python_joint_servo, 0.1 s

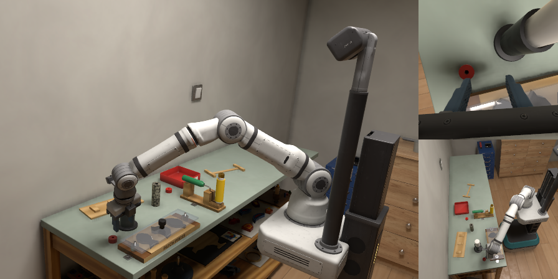R joints -50 55 67 -22 61 -113, 550 477 868, 25 -22 -94, -12 -97 20, 54. Torso joints 474. Base. Camera -323 1311 1564, 52 -80 -29, -82 -56 8
arm.servo_j([-0.881, 0.958, 1.172, -0.391, 1.062, -1.968])
arm.gripper.move(0.054)
torso.move(0.474)
base.move(0.000, 0.000, 0.000)

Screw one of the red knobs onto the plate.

arm.servo_j([-0.806, 1.043, 1.002, -0.085, 1.104, -2.253])
